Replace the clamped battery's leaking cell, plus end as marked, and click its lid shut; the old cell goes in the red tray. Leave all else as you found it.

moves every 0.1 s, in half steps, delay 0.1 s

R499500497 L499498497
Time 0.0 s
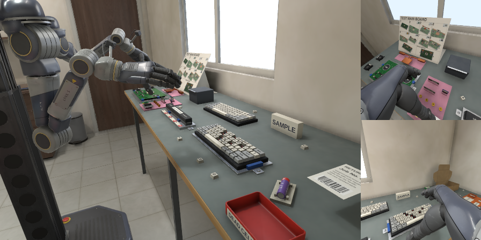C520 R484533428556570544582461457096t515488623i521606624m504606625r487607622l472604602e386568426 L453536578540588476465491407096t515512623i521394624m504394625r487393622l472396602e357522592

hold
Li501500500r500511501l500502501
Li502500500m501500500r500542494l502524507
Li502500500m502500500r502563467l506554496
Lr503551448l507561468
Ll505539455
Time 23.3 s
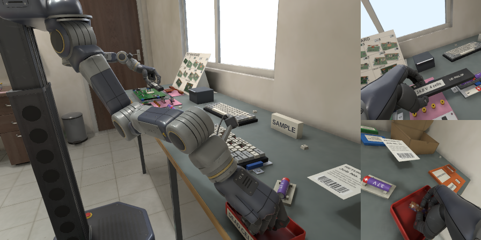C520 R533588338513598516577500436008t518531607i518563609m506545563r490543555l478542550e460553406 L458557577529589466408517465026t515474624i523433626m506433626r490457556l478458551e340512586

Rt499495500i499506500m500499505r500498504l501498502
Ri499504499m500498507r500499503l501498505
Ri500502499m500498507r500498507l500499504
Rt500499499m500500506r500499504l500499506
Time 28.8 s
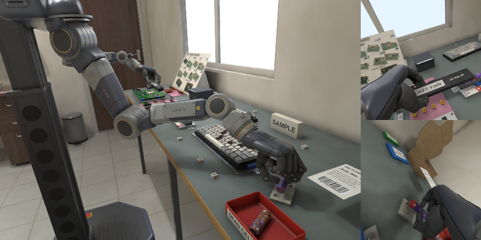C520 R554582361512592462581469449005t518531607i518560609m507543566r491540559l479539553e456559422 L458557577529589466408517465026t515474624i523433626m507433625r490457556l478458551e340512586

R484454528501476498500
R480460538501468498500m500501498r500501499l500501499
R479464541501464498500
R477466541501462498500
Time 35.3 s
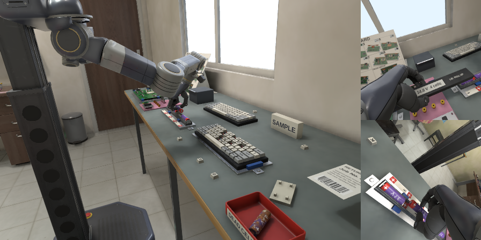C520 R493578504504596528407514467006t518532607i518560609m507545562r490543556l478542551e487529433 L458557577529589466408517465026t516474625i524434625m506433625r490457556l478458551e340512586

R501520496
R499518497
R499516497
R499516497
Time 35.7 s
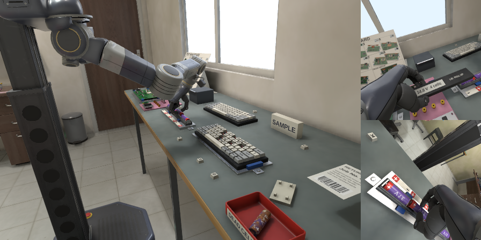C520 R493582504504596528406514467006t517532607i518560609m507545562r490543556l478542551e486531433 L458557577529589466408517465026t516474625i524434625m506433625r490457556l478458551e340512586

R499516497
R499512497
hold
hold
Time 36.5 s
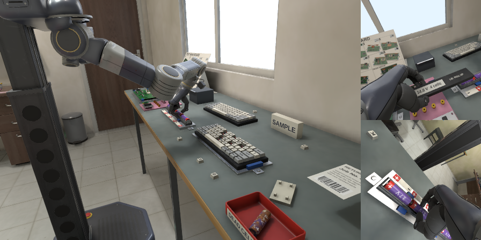C520 R493583504504596528406513467007t517531607i518560609m507545562r490543556l478542551e485531433 L458557577529589466408517465026t516474625i524434625m506433625r490457556l478458551e340512586

R502476501t500495500i499504500 Lt501482495i498509498m500507498
R508474503t500495500i499508500m500499505r500498503l500499501
R521484507t500497499i499506499m500499506r500498506l501498505
R529496513m500500506r500498506l500499504
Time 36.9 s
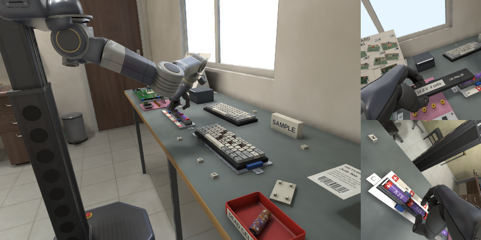C520 R496578505504596528406514467015t517525607i517568608m507544566r490541559l478541552e487528435 L458557577529589466408517465026t515474624i524433626m507433625r490457556l478458551e340512586

R521512507m500500506r500500503l501499506
R506524500m500500505r500500502
R499530497m500499504r500500502l501499504
R499534497l500500502
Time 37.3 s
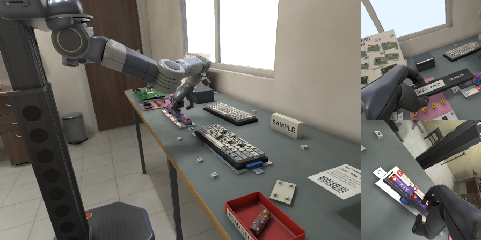C520 R498581507503596529406513467015t517525606i518566604m507544573r490540563l479539558e487528438 L457557577530589466408517465026t515474624i524433626m507433625r490457556l478458551e340512586

R503534497i499503504m500500502r500500502
R506528496i499505507r500500502
R508514496
R508496494i498507510
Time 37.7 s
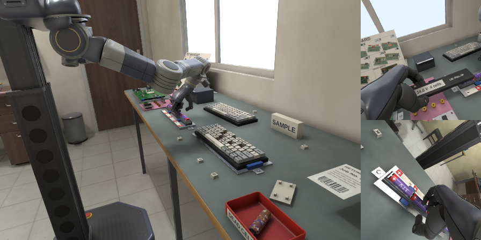C520 R498581507503596528406512467014t517525606i518565603m507544574r490540565l479539559e487528438 L457557577530589466408517465026t515474624i524433626m507433625r490457556l478458551e340512586

R508470490i498508509
R504444482501502496500e511480476 L500498494
R508426467504512495500i500501500e514476454 L506496477
R516428450506522494500i501497496e514470431 L519496454499500502500
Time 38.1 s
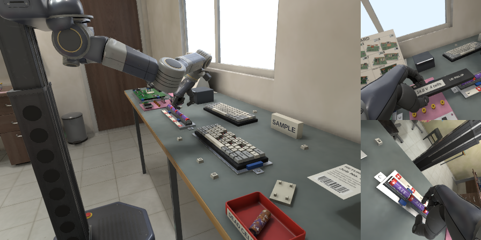C520 R500571503506596529405515471018t517525606i516572612m507544575r490540566l479539559e489524433 L459557575529589466408517465026t515474624i524433626m507433625r490457556l478458551e341512587

R520450444506528494500i501496496e506482424 L533498431498500506500
R523476442506530494500e492502427 L542498417497498508500
R522488444506532494500e484514431 L546498412497498508500
R521490446506534494500 L544498412497498508500
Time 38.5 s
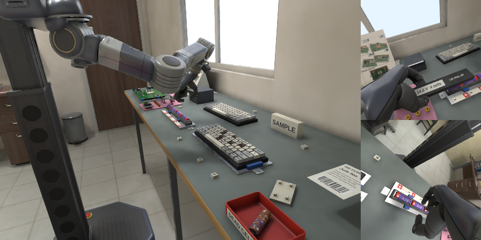C520 R506564491518594531402520494016t517525606i517569608m507544575r490540566l479539559e488524416 L467557559525590464407512465026t515474624i524433626m507433625r490457556l478458551e355518593

R521490446506534494500 L542500411497498508500
R521490446506534494500 L544498412497500508500
R520490445506534494500 L544498412497500508500
R521490446505532493500 L544500412497498508500e621524494
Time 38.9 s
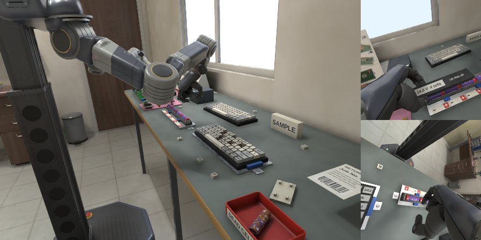C520 R510562481528591529404524517016t517525606i517569608m507544575r490540566l479539559e484527406 L476557542520590462407506464026t515474624i524433626m507433625r490457556l478458551e372526595

R521490446505532493500 L544506412498498506500e620518486
R521490446507534492500 L542514413498500506500e611518474
R521490446507534492500 L538524418499500504500e596522464
R521488448506532494500 L534532427499500502500e576524461
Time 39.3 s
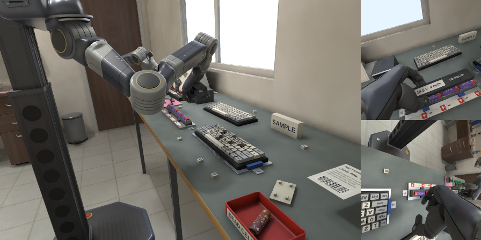C520 R517559468542588524415528545016t517525606i517569608m507544575r490540566l479539559e474531392 L487561521516591461407500463026t515474624i524433626m507433625r490457556l478458551e403532589

R521490448506532494500 L527534444e553522466
R521490448505534493500 L517528464
R522488451505532493500e468508471 L506514483
R519490454506530494500e469506474
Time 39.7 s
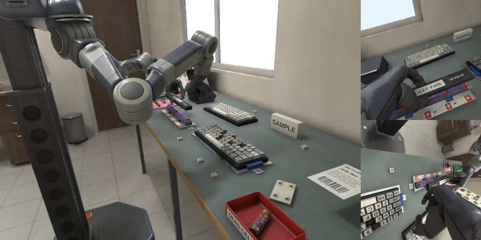C520 R522557457550585517428529563016t517525606i517569608m507544575r490540566l479539559e468533387 L491566512515591461407500463026t515474624i524433626m507433625r490457556l478458551e410536584

R515492463505526493500
R512494472502518494500
R505496485501510498500
hold
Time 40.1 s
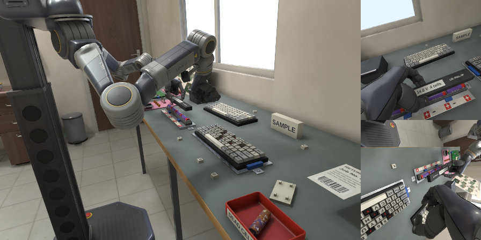C520 R526556449555582511441530575016t517525606i517569608m507544575r490540566l479539559e462535383 L491566512515591461407500463026t515474624i524433626m507433625r490457556l478458551e411536584

hold
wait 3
R497498503 L497498501
L497498503
hold
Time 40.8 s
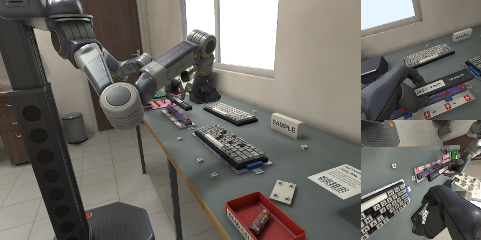C520 R525556450555583511441530575016t517525606i517569608m507544575r490540566l479539559e462535383 L491566512515591461407500463026t515474624i524433626m507433625r490457556l478458551e410536584

hold
L498500499
hold
L496508494507498505500
L495518490513496507500
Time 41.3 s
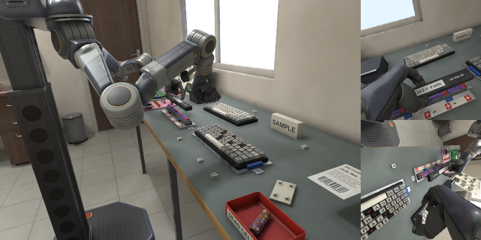C520 R525556450555583511441530575016t517525606i517569608m507544575r490540566l479539559e462535382 L491567512514592463407499463026t515474624i524433626m507433625r490457556l478458551e412536583

L499524491511498504500
L500528494508500503500
L499526497506500502500
L498520499504500501500t503482495m499507498
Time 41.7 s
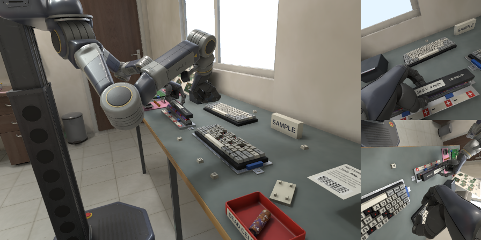C520 R526556450555583511441530575016t517525606i517569608m507544575r490540566l479539559e462535382 L491573511512594469408499462026t515474624i524433626m507433625r490457556l478458551e415537581

L498516499502500501500
L498512499e502498501
L496508499
L496504501
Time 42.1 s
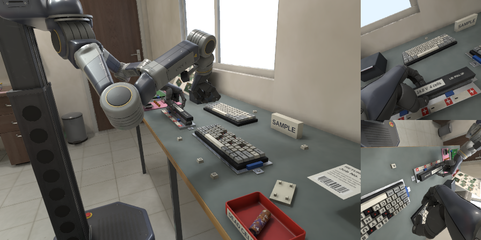C520 R526556450555583511441530575016t517525606i517569608m507544575r490540566l479539559e462535382 L491576511512595470408499462026t515474624i524433626m506433626r490457556l478458551e415537580

L494502500
L493502502
L493502508
L493502513498500499500
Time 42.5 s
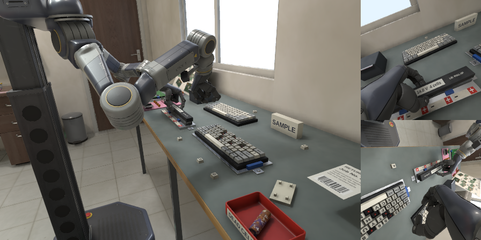C520 R525556450555583511441530575016t517525606i517569608m507544575r490540566l479539559e462535383 L490577511512595470408499462026t516474624i524433626m506433626r490457556l478458551e414538580

L496504511496500499500
L497506508494500498500
L497506508494500498500
L496508505496498499500
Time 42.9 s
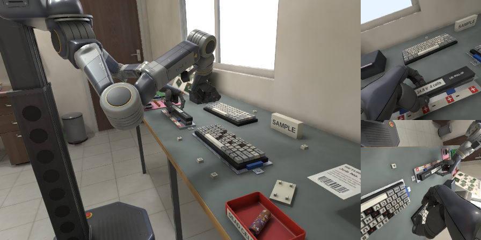C520 R526556449555583511441529576016t517525606i517569608m507544575r490540566l479539559e462535382 L490578512513593466407499462026t516474624i524433626m506433626r490457556l478458551e411539582

L496508505498498499500t500482495
L497508503498500499500
hold
hold
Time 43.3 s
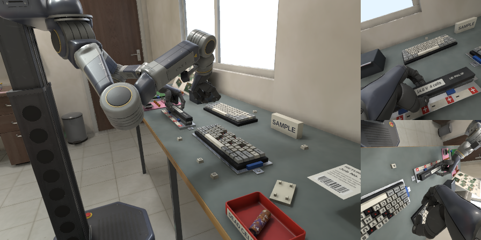C520 R525556450555583511441530575016t517525606i517569608m507544575r490540566l479539559e462535383 L490578512514592464407500462026t516473624i524432626m506432626r490457556l478458551e408540582

R497498501 L497512501t501480493i498513496m500510496
L498518499t502470488i498518494m499515494r500500501
L496526499t502468487m499516494
L496532499t502467487
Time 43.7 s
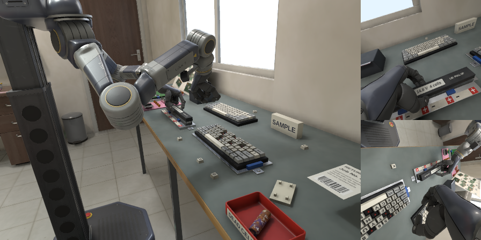C520 R525555450556582511441530575016t517525606i517569608m507544575r490540566l479539559e462535383 L490579512515592464407501462025t516473624i524433625m506433625r490457556l478458551e408540581

L496536499m499516494
L498540499
L498540499
L496538499
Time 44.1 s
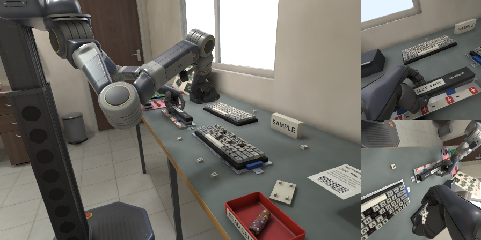C520 R525555450556582511442530575016t517525606i517569608m507544575r490540566l479539559e462535383 L490579512516592463407501462025t517473623i525433625m506433624r490457556l478458551e407541581

L496524499e507500498
L496508499e513494500
L496502499
L496500499
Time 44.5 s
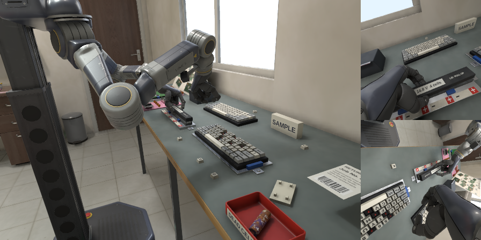C520 R526556450555583511441530576016t517525606i517569608m507544575r490540566l479539559e462535383 L490579512514592464407500462025t516473624i525433625m506433625r490457556l478458551e409540582

L496500499
hold
hold
hold
L498510499t504463484i497520493m499519491r500500499
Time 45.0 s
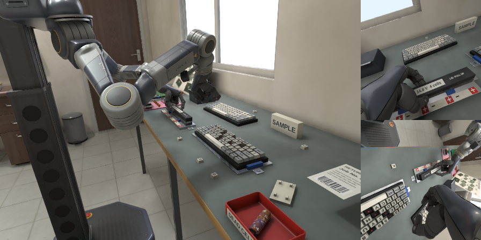C520 R525556450555583511441530575016t517525606i517569608m507544575r490540566l479539559e462535382 L490579512514592465408499462025t516473624i525433625m506433625r490457556l478458551e409540582

L498522499t505458480i496523492m499522490
L496532501t506457479m499522490
L496540501t505456478i496523491
L498548499
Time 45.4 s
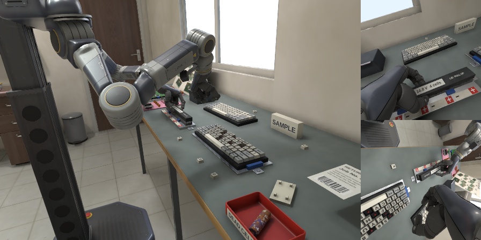C520 R525555449556582511442530576016t517525606i517569608m507544575r490540566l479539559e462535383 L490579512516592464407501462024t517472623i524433625m506433625r490457556l478458551e407541581

L498552499
L497552501
L496546501
L496526501e510500497
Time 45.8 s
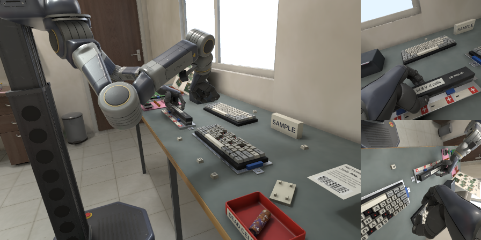C520 R525555450556582511442530575016t517525606i517569608m507544575r490540566l479539559e462535383 L490580512517591463407502463024t517473623i523433625m506434624r490457556l478458551e407541581

L497506501e515492499
L498498499
L496496501
L496496501
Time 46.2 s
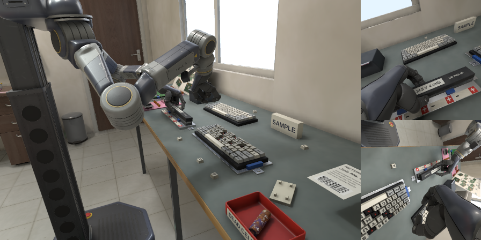C520 R526556450555583511441529575016t517525606i517569608m507544575r490540566l479539559e462535383 L490579512514592464407499463024t516472623i522433625m505433625r490457556l478458551e409540582

hold
hold
hold
L497494501t505460481i498523492m500521491
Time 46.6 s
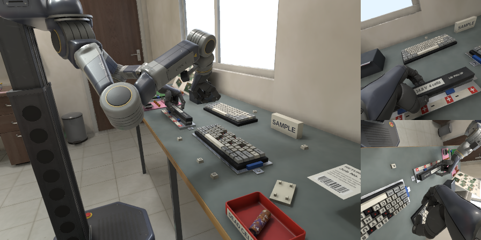C520 R525556450555583511441530576016t517525606i517569608m507544575r490540566l479539559e462535382 L490579512514592465407499462024t516472623i522433625m505433625r490457556l478458551e409540581

L497488501t504466486i499519494m500517493
L502482501503502499500t503471489i499516495m500514494
L503480497503504499500t502474491i499514496m500513495
L501486496503504499500t501477493i499513497m500511496
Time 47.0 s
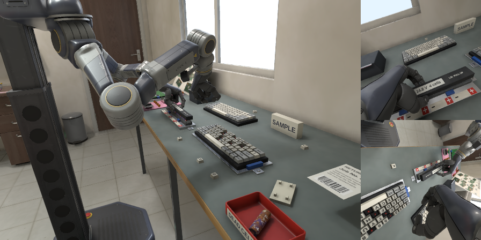C520 R525556450555583511441530575016t517525606i517569608m507544575r490540566l479539559e462535382 L491576511514593466407500464025t516473624i523433625m505433625r490457556l478458551e411538582

Lt501478494i499512497
Lt501479494i499511497m500509497
Lt502480494i499510497
L498500499t502481494m500508497
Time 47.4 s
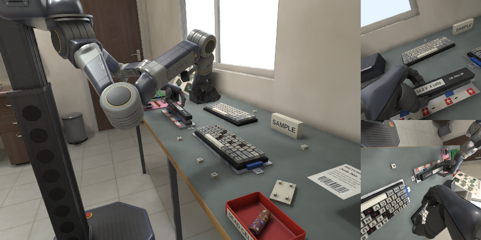C520 R525556450555583511441530575016t517525606i517569608m507544575r490540566l479539559e462535382 L491575511513593466407501464026t516474624i523433625m506433625r490457556l478458551e411538582

L500504500t502481495i499509498
L503508499t501482495
L502510501
L500510500
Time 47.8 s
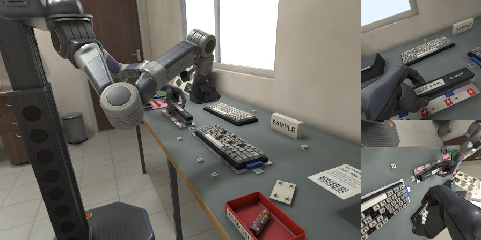C520 R525556450555583511441530575016t517525606i517569608m507544575r490540566l479539559e462535382 L491576511514593466407501464026t517474624i523433626m506433625r490457556l478458551e411538581

L496508501
L494504500t502482495
L494502500
L494502500501502498500
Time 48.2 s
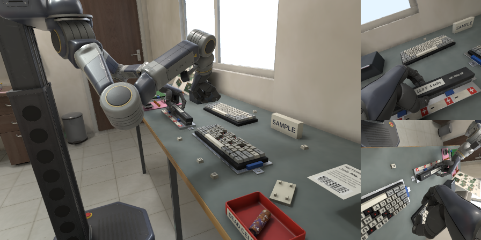C520 R525556450555583511441530575016t517525606i517569608m507544575r490540566l479539559e462535382 L491578511513593466407501464026t517474624i523433626m506433625r490457556l478458551e410539581

L494504506499502497500e491496507
L493504513496500499500
L495504513496500499500
L497506508494500498500
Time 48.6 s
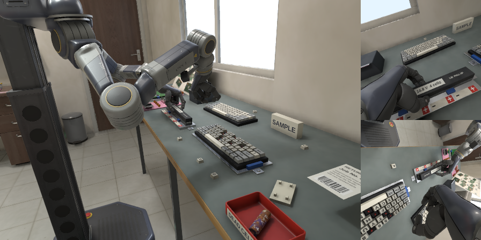C520 R525556450555583511441530576016t517525606i517569608m507544575r490540566l479539559e462535382 L490579512514592464406501465026t518474624i524433626m506433625r490457556l478458551e407539583

L498506506
L496506505496498499500
L497508503
L497508503497500501500
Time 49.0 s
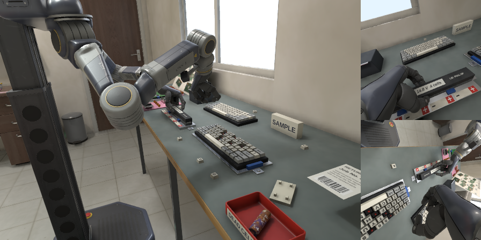C520 R525556449555583511441530576016t517525606i517569608m507544575r490540566l479539559e462535382 L490580512516591461406502465026t517474624i524433626m506433625r490457556l478458551e405541582

hold
hold
L498508499t502478493i499511497m500509497
L497516497t504468488i498516495m500514495r499500500l500501501
L496522499t504466487i498516495m499514495
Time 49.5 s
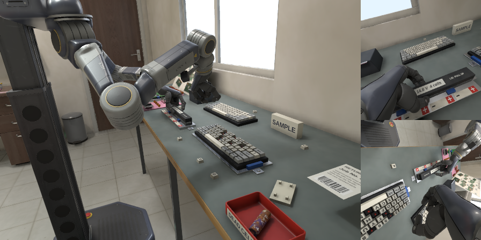C520 R525556450555583511441530575016t517525606i517569608m507544575r490540566l479539559e462535383 L491581512516591461406502465026t517474624i524434625m506434624r490457556l478458551e404541582

L496528499t504465486i497517495m499515495
L496532499l501500500
L496536499t501467487
L498536499
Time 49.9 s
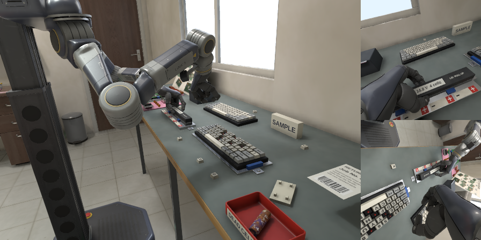C520 R525555450556582511442530575016t517525606i517569608m507544575r490540566l479539559e462535383 L491581512518590460406503465025t518473624i524434625m507434624r489457556l478459551e403542582

L498532499
L498518499502498505500
L498504499e510496501
L498498499
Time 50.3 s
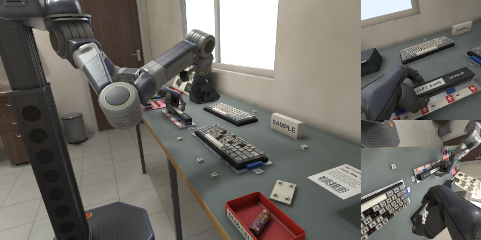C520 R525556450556582511441530575016t517525606i517569608m507544575r490540566l479539559e462535383 L490581512517590460406502465025t518473624i523433625m507434624r489457556l478458551e404542582

L498494499
hold
hold
hold
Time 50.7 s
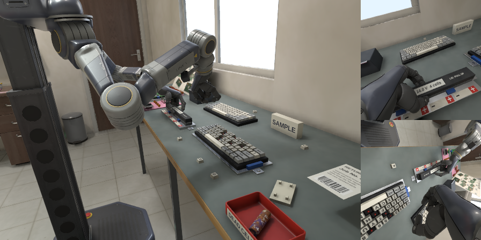C520 R526556450555583511441530575016t517525606i517569608m507544575r490540566l479539559e462535382 L491581512516591461406501465025t516474624i523434626m506434625r489457556l478458551e405541582

hold
L498498499t502474491i499513496m499512495
L498500499t501491498i500504499m500504499
Lt500501500i500499500m500499500
L497494501t500502500i500498500m500498500
L497476501t500503500i500497500m500497500
L495456502t500503500i500496500m500496500
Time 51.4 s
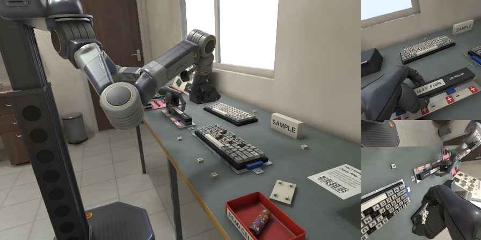C520 R525556450555583511441530575016t517525606i517569608m507544575r490540566l479539559e462535382 L491580512516591461406501465029t516476624i523432626m506432625r489457556l478458551e405541582

L477436511501500496500t500511500i500489500m500489500r500500503l500500503e497476520
L458424523503500492500t499515500i500485500m500484500r500501504l500501503e476472532
L435430534504500489500m500488500r501502507l501502506e441478534
L417444542505500487500t499506500r500501504e407482535
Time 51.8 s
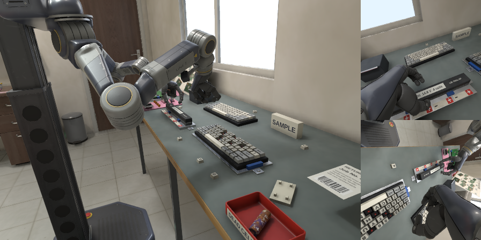C520 R526556450555583511441529576016t517525606i517569608m507544575r490540566l479539559e462535382 L486567515519591462407504465050t516486624i523421626m506421625r490458559l478459553e404536586

L409450546505500485500r500499503l500500503e387476532
L412454543505500485500r500500502l500500502e379468525
L428462536505502487500r500500502
L446474525503502491500
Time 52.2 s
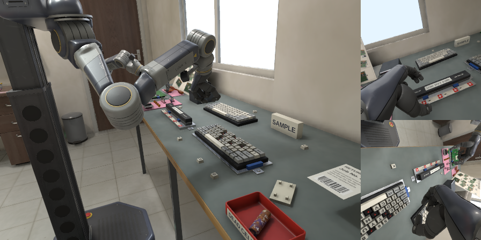C520 R525556450555583511441530575016t517525606i517569608m507544575r490540566l479539559e462535383 L467555525530589466408518465062t515492624i523415626m506415625r490459564l478460558e374529593

L472488513r500501501l501500501
L490496503r500501501
hold
L500500500r500500501
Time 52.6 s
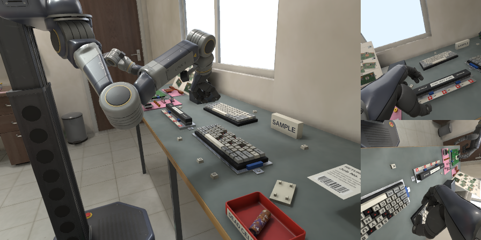C520 R525556450555583511441530575016t517525606i517569608m507544575r490540566l479539559e462535383 L461552528533588467408521466062t515492624i523415626m506415625r490460565l479461559e368527593

hold
hold
hold
hold
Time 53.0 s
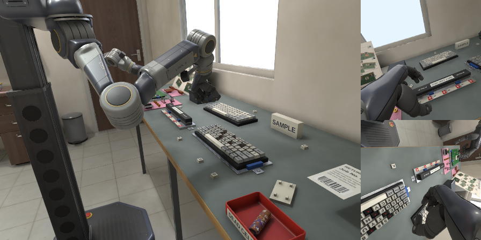C520 R525556450555583511441530575016t517525606i517569608m507544575r490540566l479539559e462535383 L462552528532588466408521466062t515492624i523415626m506415625r490460566l479460559e368527593

hold
hold
hold
hold
